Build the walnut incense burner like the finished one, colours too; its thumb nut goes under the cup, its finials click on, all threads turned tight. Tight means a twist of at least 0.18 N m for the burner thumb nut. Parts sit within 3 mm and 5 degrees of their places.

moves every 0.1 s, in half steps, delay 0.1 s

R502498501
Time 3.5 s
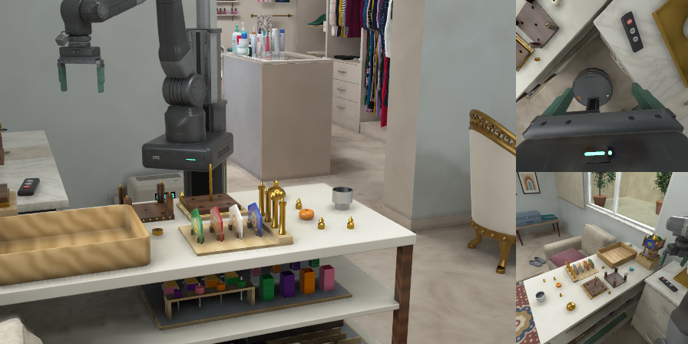C514 R367562738500600500403500524110e421467804

R503502490495504501500
R504508472489510503500
R508518445477520508500
R511526416467528513500
R512532394460536518500
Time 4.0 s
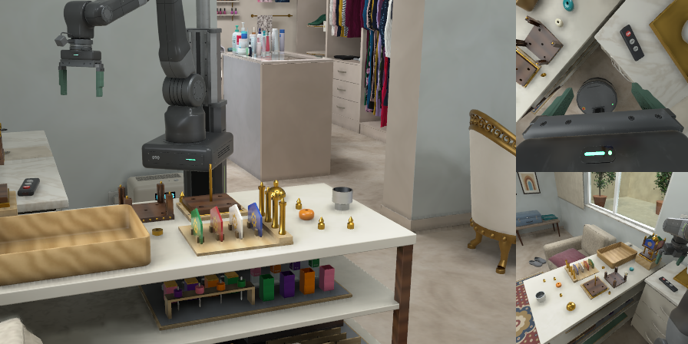C514 R368565729495599488406500535110e421468803

R509536379454544524500
R508534385457540526500
R509524408466532524500
R508518426472526521500
R507518431474524522500
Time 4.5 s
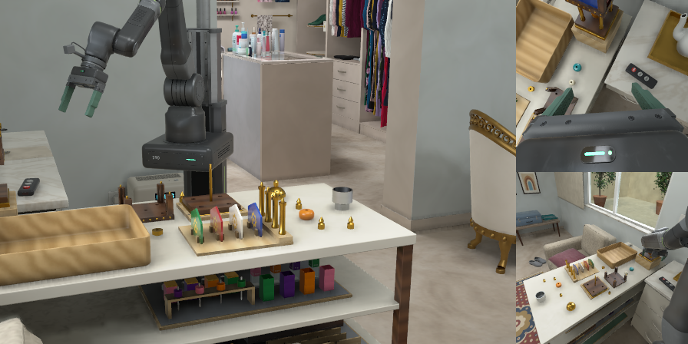C514 R370574701466586462424498565110e423471792

R506518432475524523500
R508518433476524521500
R508516442480520519500
R505510459487514515500
R501504478491508508500
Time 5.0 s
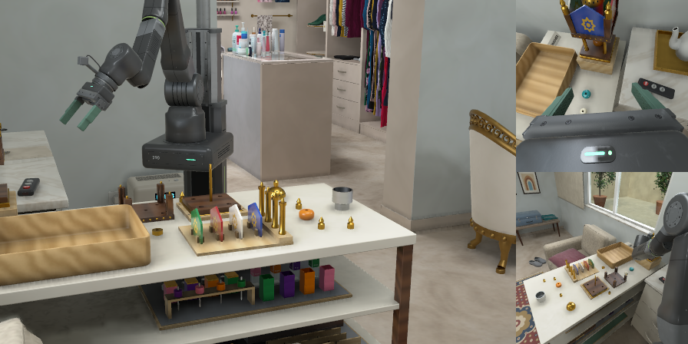C514 R371579684443570457439499580110e423478776

R499500493495502504500
R500498500
hold
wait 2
R501498503
R500496504
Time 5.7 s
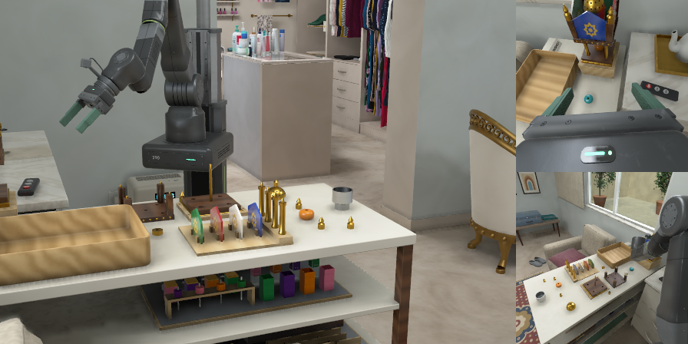C514 R371579682440567456441500581110e423480773

hold
R501498503
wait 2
B501500503
B504501511
B507503523
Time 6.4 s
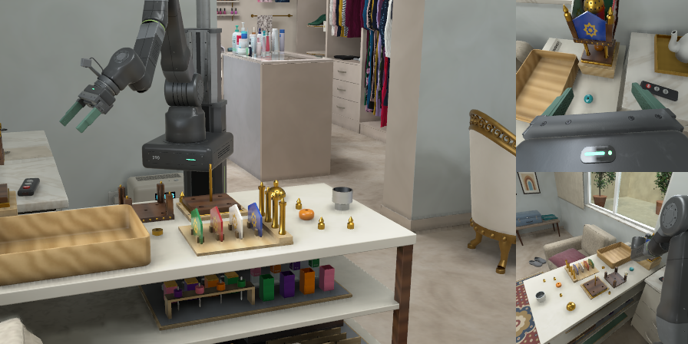C514 R372579682440567456441500581110e423479773

B511504536
B515505547
B518506557
B520508564
B521509570
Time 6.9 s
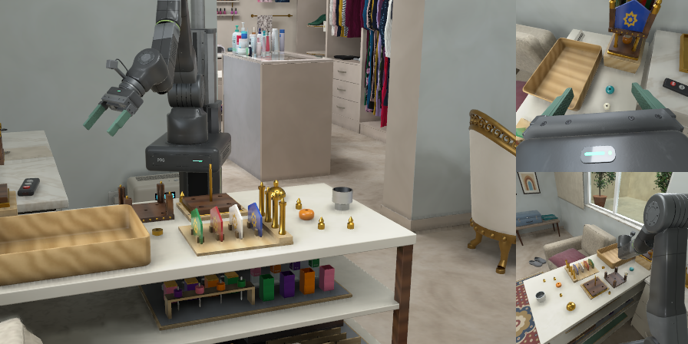C514 R397579667447567448430500571110e434480765

B522509574
B523509576
B524509576
B523509573
B521508569
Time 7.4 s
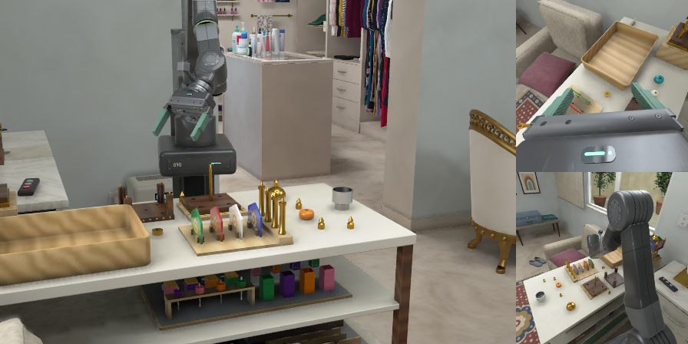C514 R450579650464567435413500549110e459480754

B519507563
B516506555
B514505544
B510504533
B507502521
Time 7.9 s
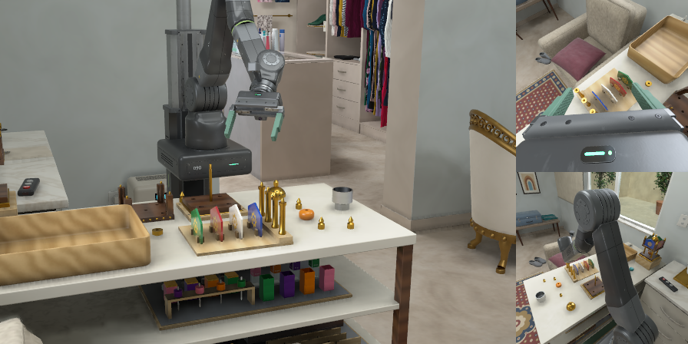C514 R495579647479567429404500528110e480479751

B503501510
hold
hold
hold
hold
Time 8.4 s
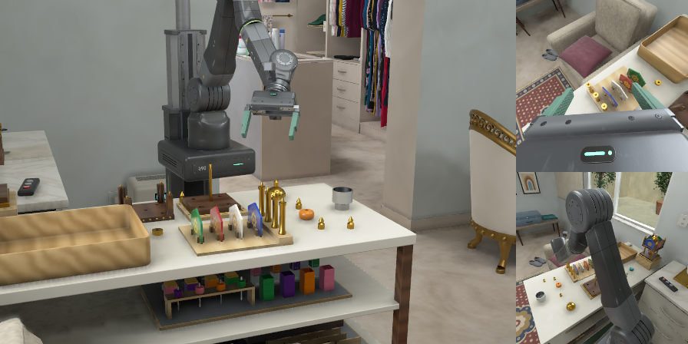C514 R503579648482567428403500524110e484479751

R509514508513498498460
R519528515526494494460
R529540521534490492460
R531548527542490491500
R536556530548488493460
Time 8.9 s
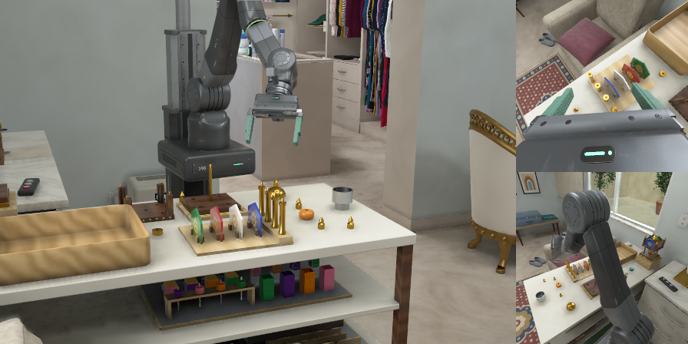C514 R506584650487578439402500520104e486481750

R544566536557486493476
R552578546567484492500
R558586551574482491500
R558592551577480493500
R553592549575482497500
